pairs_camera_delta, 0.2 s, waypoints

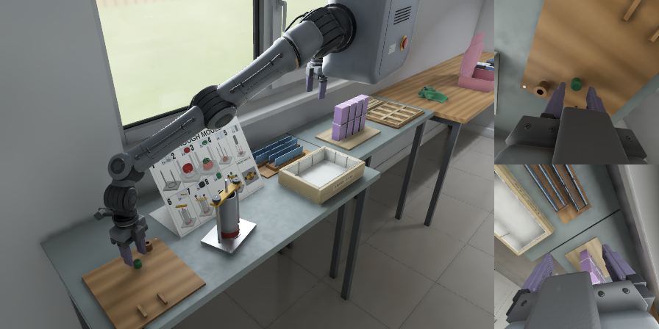R 299 -317 1570, 2 86 51, -36 -47 81, 94. L -329 267 1048, 2 87 50, -48 45 -75, 42. Base. Camera 799, -2 -86 -51

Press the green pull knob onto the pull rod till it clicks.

R: position x=+0 y=+0 z=+0 | L: position x=+2 y=+20 z=+11 rotation rx=+0.4 ry=-0.1 rz=+0.2 grip=-32
